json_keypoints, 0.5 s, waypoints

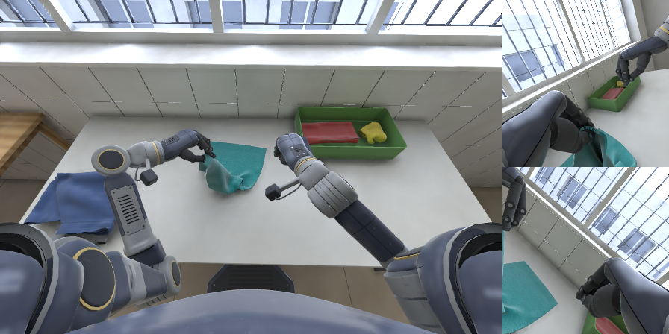R 429 -83 1037, 46 13 -88, 84 24 48, 0, tips 12 47 121, 21 46 124, 2 49 125, -13 47 121, -27 49 109. L 424 121 1037, 14 -55 -82, -69 54 -48, 0, tips 16 -37 125, 21 -49 125, 2 -48 126, -13 -47 122, -27 -49 109. Base. Head 0 58. Camera 101 0 1487, 53 0 -85, 0 -100 0
{"right": {"points": [373.8, -98.7, 1141.8, 421.0, -85.2, 1031.8, 437.8, -80.3, 1041.5], "thumb": [11.9, 47.4, 121.5], "index": [21.3, 46.1, 124.2], "middle": [2.3, 48.8, 125.3], "ring": [-12.9, 47.4, 121.1], "little": [-27.2, 48.8, 109.4]}, "left": {"points": [406.4, 186.5, 1136.4, 416.9, 126.4, 1032.6, 430.7, 115.5, 1042.2], "thumb": [15.8, -37.0, 124.7], "index": [21.1, -49.5, 125.4], "middle": [1.9, -48.0, 126.1], "ring": [-12.7, -47.2, 121.8], "little": [-27.1, -49.2, 108.7]}, "base": [0.0, 0.0, 0.000], "head": [0.000, 1.011]}

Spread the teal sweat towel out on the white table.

{"right": {"points": [334.3, -96.6, 1100.3, 367.4, -87.6, 984.9, 385.3, -82.6, 992.2], "thumb": [15.6, 55.8, 117.3], "index": [20.7, 42.6, 122.7], "middle": [3.4, 46.8, 123.5], "ring": [-12.9, 51.0, 121.2], "little": [-27.2, 52.6, 109.4]}, "left": {"points": [364.2, 176.1, 1095.9, 363.5, 125.0, 986.9, 378.1, 113.4, 994.1], "thumb": [19.4, -70.8, 108.4], "index": [18.9, -30.4, 116.5], "middle": [5.2, -37.4, 120.4]}, "base": [0.0, -0.2, 0.000]}
